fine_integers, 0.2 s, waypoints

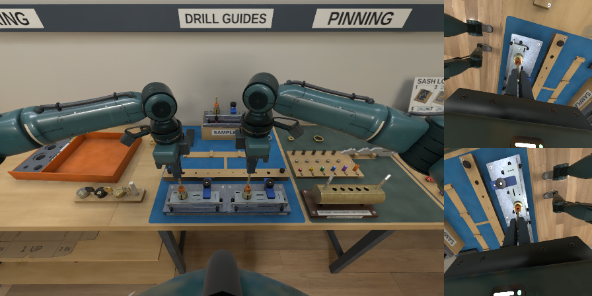R 447 -76 185, 0 -1 -100, -100 -1 0, 5. L 445 121 167, 0 -1 -100, 100 1 0, 5. Base. Head 0 41. Camera 114 0 547, 75 0 -66, 0 -100 0
44703,-7618,18491,22280,-22036,65,475,44534,12136,16718,22085,22199,-158,475,0,0,0,12,7219

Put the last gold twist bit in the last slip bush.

44702,-7617,17691,22338,-22074,169,0,44528,12154,16774,22115,22241,-8,0,-14,18,-5,-11,7190
